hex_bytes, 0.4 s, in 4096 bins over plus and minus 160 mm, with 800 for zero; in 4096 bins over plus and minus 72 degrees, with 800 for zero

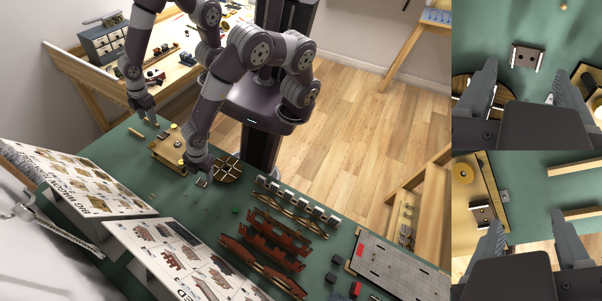R -311 616 674, 0 100 0, -82 0 57, 54. L -86 689 448, 1 100 1, -90 0 44, 64. Base. Camera 1508, 1 77 64, 100 -1 0

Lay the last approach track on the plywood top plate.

8007FB8008008008006C58027FF87A800800800512800800800
